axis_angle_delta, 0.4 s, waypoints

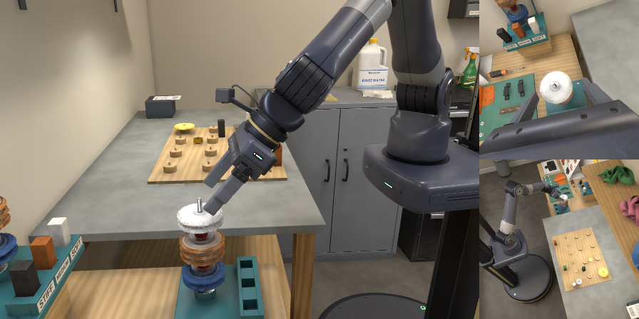R 616 293 1029, 64 -5 -76, -7 -100 1, 88. Base. Camera 653 862 1302, -14 -92 -36, -99 15 -2

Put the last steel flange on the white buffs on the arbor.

position: -3.6 -13.6 0.6; rotation: 0.02 0.00 -1.00 23.9; gripper: 5.7
base: 0.0 0.0 0.0
